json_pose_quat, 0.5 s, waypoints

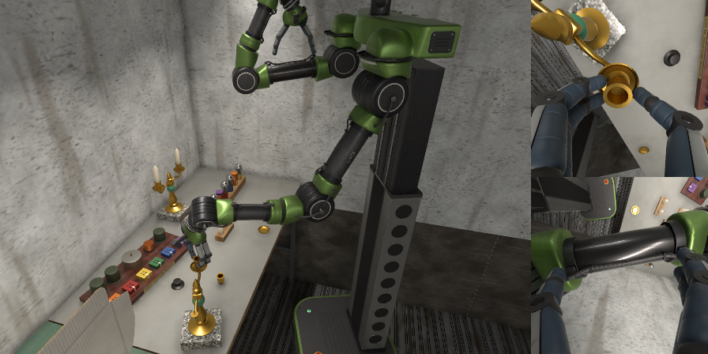R 269 -208 1615, 0 0 -100, 100 0 0, 126, tips 0 -75 146, 12 74 147, -12 74 147. L 638 278 1042, 0 0 -100, 65 -76 0, 31, tips 0 25 146, 12 -23 147, -12 -24 146. Base. Camera 464 1181 1854, -5 -87 -49, -100 6 -1
{"right": {"position": [0.269, -0.208, 1.615], "rotation": [0.001, -0.707, -0.707, 0.001], "gripper": 0.126, "thumb": [0.000, -0.075, 0.146], "index": [0.012, 0.074, 0.147], "middle": [-0.012, 0.074, 0.147]}, "left": {"position": [0.638, 0.278, 1.042], "rotation": [0.000, 0.937, 0.349, 0.002], "gripper": 0.031, "thumb": [0.000, 0.025, 0.146], "index": [0.012, -0.023, 0.147], "middle": [-0.012, -0.024, 0.146]}, "base": [0.000, 0.000, 0.000]}

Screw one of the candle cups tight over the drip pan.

{"left": {"position": [0.638, 0.279, 1.042], "rotation": [0.000, 0.770, 0.638, 0.003], "gripper": 0.023, "thumb": [0.000, 0.020, 0.146], "index": [0.012, -0.019, 0.147], "middle": [-0.012, -0.020, 0.146]}}
